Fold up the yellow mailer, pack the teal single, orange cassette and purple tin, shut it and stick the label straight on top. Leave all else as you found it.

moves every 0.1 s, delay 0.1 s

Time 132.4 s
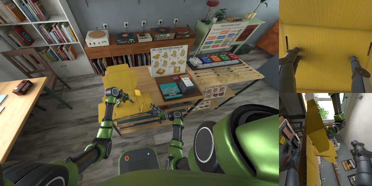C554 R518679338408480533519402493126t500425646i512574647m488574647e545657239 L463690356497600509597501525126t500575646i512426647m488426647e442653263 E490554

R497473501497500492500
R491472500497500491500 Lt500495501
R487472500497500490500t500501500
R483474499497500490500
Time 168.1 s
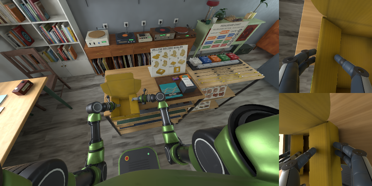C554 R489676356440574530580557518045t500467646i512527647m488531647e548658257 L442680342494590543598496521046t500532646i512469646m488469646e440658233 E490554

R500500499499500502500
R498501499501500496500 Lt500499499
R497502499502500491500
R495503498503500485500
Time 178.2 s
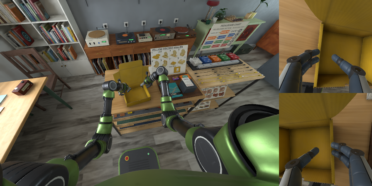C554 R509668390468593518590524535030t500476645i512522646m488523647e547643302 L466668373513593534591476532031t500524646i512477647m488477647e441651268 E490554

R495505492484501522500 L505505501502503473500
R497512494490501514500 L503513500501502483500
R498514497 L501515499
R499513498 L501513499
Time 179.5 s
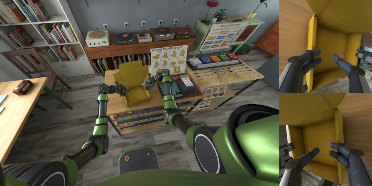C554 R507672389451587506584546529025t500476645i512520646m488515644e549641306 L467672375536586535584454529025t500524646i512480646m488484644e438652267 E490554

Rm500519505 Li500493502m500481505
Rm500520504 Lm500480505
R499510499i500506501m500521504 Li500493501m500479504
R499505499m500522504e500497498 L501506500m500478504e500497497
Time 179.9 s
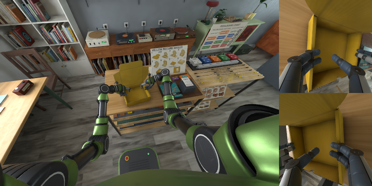C554 R507672389451587506584545529026t500476645i512521646m488517645e549641306 L468672375536586535584454529027t500524646i512479646m488483645e438652268 E490554

R499497499i500506501m500523504e501489498 L500498500m500477504e500489496
R500487499m500523504e501481498 L500488499i500494501m500477504e500481497
R501477499i500503501e501476499 L499478499i500496501e500476498
R501471498i500498500e501474500 L499471497i500502500e500474499
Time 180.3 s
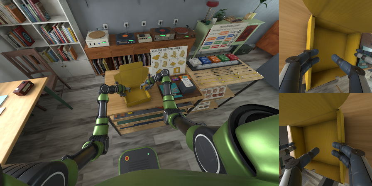C554 R507674388451587505584546528035t500476645i512527647m488530649e549641304 L468674374536587534584453529036t500524646i512473647m488470649e438651265 E490554

R500471498i500496499m500503500e500473501 L500471497i500504499m500497500e500474500
R500477498m500488498e500473501 L500477497i500505499m500512498e500474500
Rm500484497e500481501 Lm500516497e500481500
hold
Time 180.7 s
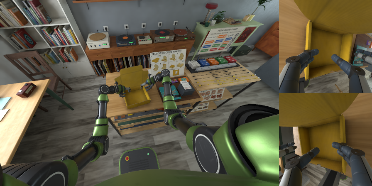C554 R507674387450587505584547529035t500476645i512524647m488533649e549641303 L468674374537586535584453529036t500524646i512476647m488467649e438651265 E490554

Lm500507499
hold
Rm500498500
Rm500499500
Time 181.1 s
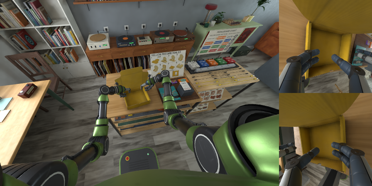C554 R507675387450587505584547528031t500476645i512523647m488524647e549642303 L468675373537586535584453529031t500524646i512477647m488476647e438652264 E490554

R502498498501500500500t500495500i500505500m500504500 L501498497t500501500i500499500m500499500
R514494500505499500500t500487500i500513500m500513500 L509495487501502502500
R529490503510499498500t500481500i500519500m500519500 L519492475502505506500
R544489508519497496500 L532494467506511514500
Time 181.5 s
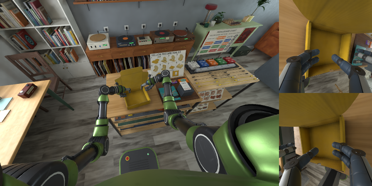C554 R510674388450586508584546530045t500468645i512530647m488530647e551643302 L470674371536587535584454527032t500525646i512476647m488476647e440653261 E490554

R553491510527495494500 L542499467509516521500
R557494511533493491500 L548506472512521526500
R556494511536492489500 L548509479513523528500
R553493508537491487500 L547510485514525528500
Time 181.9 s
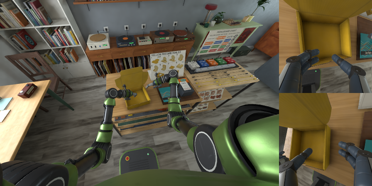C554 R531671393457582538584521550069t500456645i512542647m488542647e556646297 L486675360517590540598481501033t500525646i512476647m488476647e444655256 E490554

R550491505536490486500 L545510488514526527500
R547490499535488484500 L546508488514527526500
R545489494534487483500 L546507487514528526500
R542488489532485481500 L547505486514528525500
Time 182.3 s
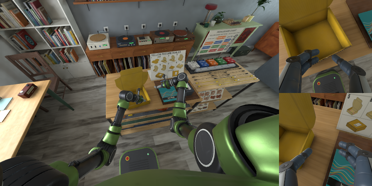C554 R547668395462568563578486562069t500456645i512543647m488542647e560649289 L500678357504586551595512472033t500525646i512476647m488476647e451654257 E490554

R539488485531484480500 L548504485514529525500
R535488481529483479500 L550502483514529524500
R532490476527481478500 L551501480514530524500
R529492471525480476500 L551501477514530523500
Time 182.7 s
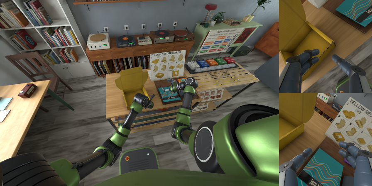C554 R561663390462550578557446562069t500456645i512543647m488542647e561652280 L517680352499576565571546447033t500525646i512476647m488476647e459653257 E490554

R526495466523479475500 L552500474514530523500
R523498461521478475500 L552501471514530523500
R521502457519476474500 L552502467513530523500
R518507453515475474500 L551505465513529522500
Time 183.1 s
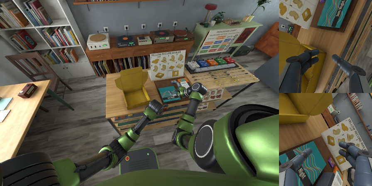C554 R571662378455540580520417553069t500456645i512543647m488542647e560655271 L536680344505564577531572438033t500525646i512476647m488476647e467651255 E490554

R515512451512475475500 L547509465512527520500
R511520450508476477500 L537516470510522516500
R508526452505478480500 L525520477507516511500
R504530461502483486500 L512516487504509506500
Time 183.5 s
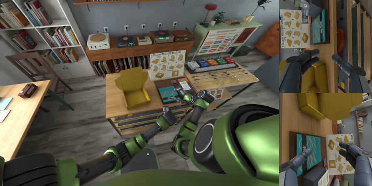C554 R576667361444544570480410540069t500456645i512543647m488542647e556657262 L552684333516555582493583445033t500525646i512476647m488476647e472650252 E490554

R500529472499488492500 L504509494
R498521484
hold
hold
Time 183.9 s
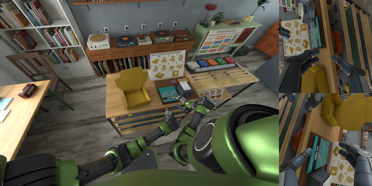C554 R576677352439550562466413536069t500456645i512543647m488542647e553658258 L555687331519554582487584448033t500525646i512476647m488476647e472650251 E490554

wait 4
R499498499
L498499499
hold
hold
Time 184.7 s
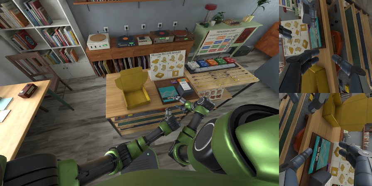C554 R576677352440550562466413536069t500456645i512543647m488542647e553658257 L555687331519554582488584447033t500525646i512476647m488476647e472650251 E490554

hold
hold
B501494504
B502483511
L501500499 B504471518
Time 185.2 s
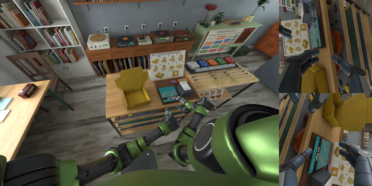C554 R577676352440550562465413536069t500456645i512543647m488542647e556658259 L555687331519554582488584447033t500525646i512476647m488476647e475650252 E490554

R503501500 B505461524
B507452529
B508447532
B508445534
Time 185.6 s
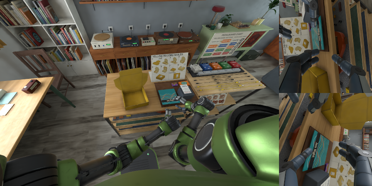C554 R577677352440550562466413536069t500456645i512543647m488542647e556658260 L555687331519554582488584447033t500525646i512476647m488476647e475650252 E490554

B507446533
B507450531
B506457527
B505465522
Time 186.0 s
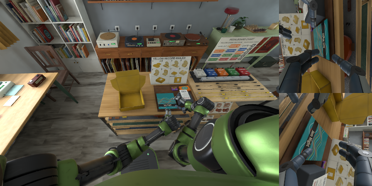C554 R576677352440550562466413536069t500456645i512543647m488542647e554658258 L554687331519554582487584447033t500525646i512476647m488476647e472650251 E490554

B503476515
B502488508
hold
hold
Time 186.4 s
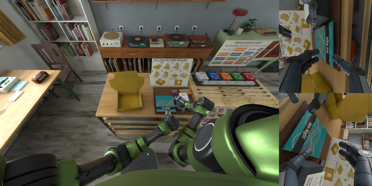C554 R575677351439550562466413536069t500456645i512543647m488542647e551658256 L553687330519554582487584447033t500525646i512476647m488476647e470650250 E490554

hold
hold
hold
hold
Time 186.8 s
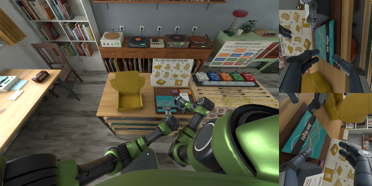C554 R577677352440550562466413536069t500456645i512543647m488542647e554658258 L555687331519554582488584447033t500525646i512476647m488476647e473650251 E490554

hold
hold
R500507498 L500506502
R502517498 L503513506
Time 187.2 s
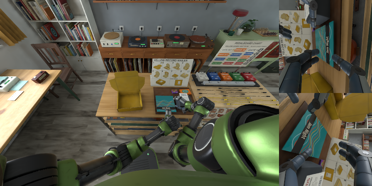C554 R576677352440550562466413536069t500456645i512543647m488542647e553658257 L555687331519554582488584447033t500525646i512476647m488476647e472650251 E490554

R505525498 L505518509
R505526498 L505519509
R503523498501500499500 L503516508
R500519498 L500513507
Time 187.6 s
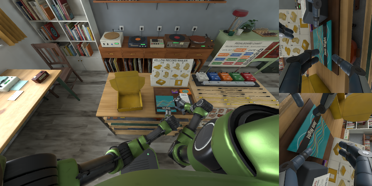C554 R578685351439550562466413536069t500456645i512543647m488542647e552658256 L556694334519554582488584447033t500525646i512476647m488476647e474649253 E490554

R498515498 L499509507
R498512498 L498506507
R499508499 L499503507
R500505499 L500501508
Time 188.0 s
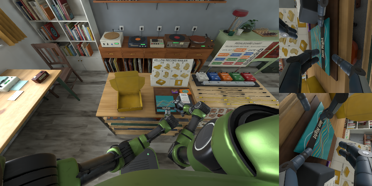C554 R578691351440550563465413535068t500457645i512543647m488542647e552658255 L557697337519554582488584447033t500525646i512476647m488476647e475648255 E490554

L500500510
R499501499t500498501 L500500513
L499500514
Rt500497501 L499500515
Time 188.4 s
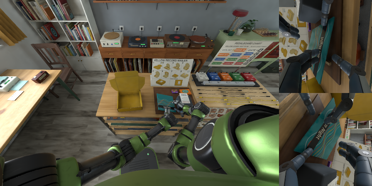C554 R578692351440550563465413535067t500458645i512543647m488542647e552658255 L557698341519554582488584447033t500525646i512476647m488476647e477647257 E490554

L500499513
Rt500496500 L500499511
L499499507
Rt500495500
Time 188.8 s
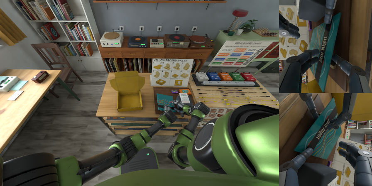C554 R578692351440550562465413536067t500458646i512543647m488542647e552658255 L557698346519554582488584447033t500525646i512476647m488476647e478645260 E490554

hold
hold
Rt500491500i500504500m500504500 Lt500495500i500504500m500505500
Rt500482499i500510500m500511500 Lt500494500i500505500m500506500
Rt500480498i500510500m500510500 Lt500494500i500505500
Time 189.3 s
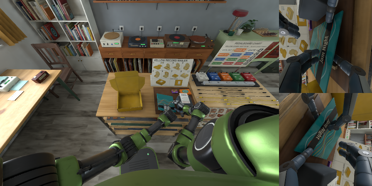C554 R578692351440550563465413535070t500457646i512544647m488544647e552658255 L557698347519554582488584447029t500523646i512477647m488477647e478645260 E490554

Rt500479498 Lt500494500i500505500m500506500
Rt500478498 Lt500494500i500505500m500506500
Rt500478497 Lt500494500i500505500m500506500
Rt500477497 Lt500494500i500505500m500506500
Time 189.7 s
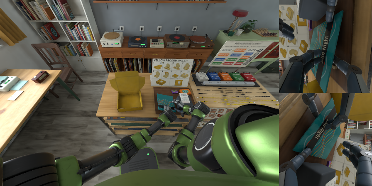C554 R579691352440550563465413535083t500452646i512553647m488553647e552658256 L557698347519554582488584447014t500515646i512484647m488485647e479645260 E490554

Rt500477496 Lt500494500i500505500m500501500
Rt500476496 Lt500499499i500505500m500501499
Rt500475495 Lt500500499i500505500
Rt500474495 Li500505500
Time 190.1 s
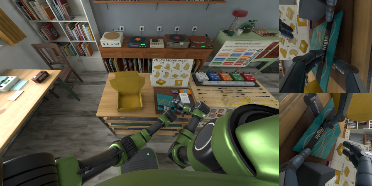C554 R579691352440550563465413535084t500451646i512553647m488553647e552658256 L557698347519554582488584447009t500513646i512489647m488485647e479645260 E490554

Rt500473495 Li500505500
Rt500472494 Lt500499500i500501500
Rt500472494 Lt500488495i500508496m500510496
Rt500471493 Lt500477488i500516491m500519492
Rt500470493 Lt500470481i500522487m500525488
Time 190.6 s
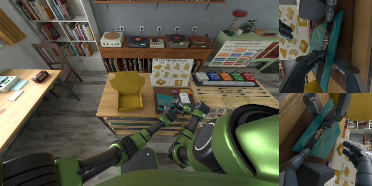C554 R579690352440550563465413535085t500450646i512553647m488553647e552658256 L557698347519554582488584448005t500512645i512493646m488486646e479645260 E490554

Lt500472482
Rt500470493 Lt500472483
R498506498t500470492
R498501498499500501500t500469492
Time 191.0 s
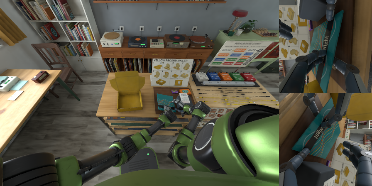C554 R579690352440550563464413535088t500447645i512553647m488553647e552658256 L557698347519553583487585449004t500511645i512493646m488486646e479645260 E490554

R497494498
R497481498
R498469498500501501500t500477493
R504460504502503501500t500488496 L500496499
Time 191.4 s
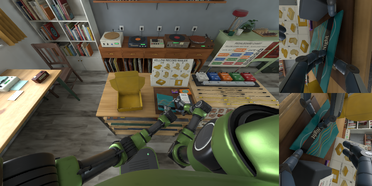C554 R578684351440551562465414536112t500423640i512553647m488553647e553658256 L557698347519553583487585449003t500511644i512493646m488488646e478645259 E490554

R511457512503506501500t500501500 L499492499497500500500
R521456521503513502500t500508503 L499486499493500501500i500523487m500518491
R530455527503520503500t500521506 L499480499489500502500
R541454533503527506500t500524506 L500474501485500503500
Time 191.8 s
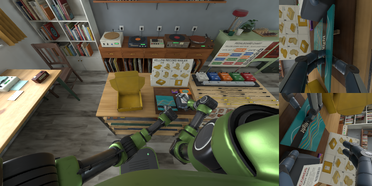C554 R584670358449548571473412539112t500423640i512553647m488553647e557657262 L557693347519558579487581443001t500510644i512493646m488492645e479644261 E490554

R550453536503532507500t500527506 L500469502483500504500
R554461534501535510500t500513502 L502462504
R555465531500537512500t500503500 L502455504495500501500
R554469526500538514500 L498446505501500498500
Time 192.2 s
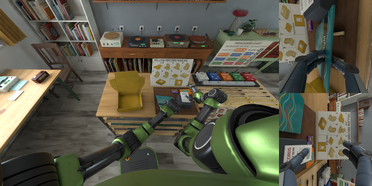C554 R604655370477543588500410544088t500448646i512553647m488553647e565654271 L557681347517569570485572432000t500509643i512493646m488491645e483640266 E490554

R553473522499539515500 L491439506503499496500
R552478519499539516500 L479439507505499495500t500476486i500524487
R550483517499539517500 L468443507506499495500t500478487i500525486m500519490
R547488514499538517500 L456452507508498495500t500480489i500526485
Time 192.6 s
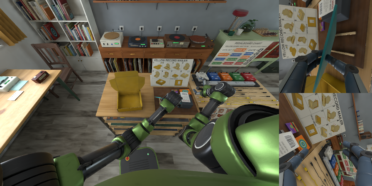C554 R624647379512543590537415536089t500446645i512553647m488553647e573650279 L552660350520565573489576436000t500506641i512492646m488489646e481641267 E490554

R544491511499538518500 L447459507508497495500
R540494508499538519500 L440468506509497496500
R535498506499538519500 L436474505509497497500
R530502504499537520500 L433480504508496498500
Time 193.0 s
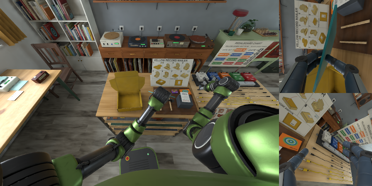C554 R640645382540551576568428512089t500446645i512553647m488553647e579646285 L532647353522556580495582444000t500506642i512492646m488490646e470647264 E490554

R526505503499536520500 L432484503507496499500
R521508503499536521500 L432488502507496499500
R516511503499536522500 L432491500507496500500
R510513503499536522500 L431494499506496501500t500481490i500527484m500521489
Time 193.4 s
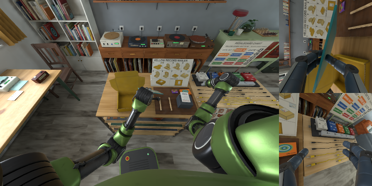C554 R649648384555565553582448479089t500446645i512553647m488553647e583642291 L508642354519549585499587451000t500506642i512492646m488490646e458652258 E490554

R504515504499535522500 L431498497505496502500
R498518505499535522500 L432505494503496503500
R493520506500535523500 L435513491500496504500
R487523508500535524500 L444524488497496505500
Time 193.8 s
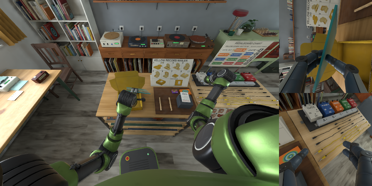C554 R649655385552580528577470444089t500446645i512553647m488553647e584638297 L484644353514546588498589454000t500506642i512492646m488490646e448656250 E490554

R482525510500534524500 L454532486495497505500
R476528513500534524500 L469536486494498504500
R471529516500534524500 L481533487494498503500
R466533518500534524500 L492523491t500482491i500527483
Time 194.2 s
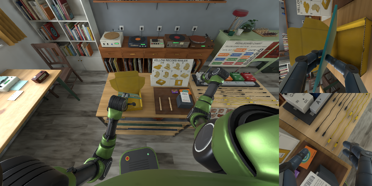C554 R642666390534594509552489415089t500446645i512553647m488553647e584635302 L471655348509553585495585448000t500506642i512492646m488490646e443657241 E490554

R463536520500533524500
R462540519501530522500 L499502497
R464541517501526519500
R472539512501519513500
